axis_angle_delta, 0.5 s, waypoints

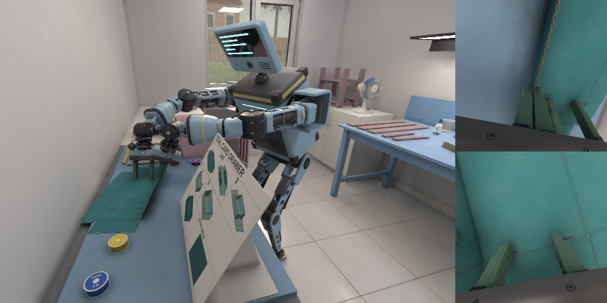R 725 -115 28, 25 29 -92, 77 -63 1, 56. L 676 -28 57, 26 -20 -94, 77 -55 33, 0. Base. Camera 979 798 509, -58 -72 -38, -78 63 1

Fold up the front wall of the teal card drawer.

right position: 0.7 -0.4 2.1; rotation: 0.99 0.12 0.10 2.5; gripper: 5.6
left position: -0.1 1.3 -1.3; rotation: 0.51 0.62 -0.60 5.9; gripper: 0.0
base: 0.0 0.0 -0.1
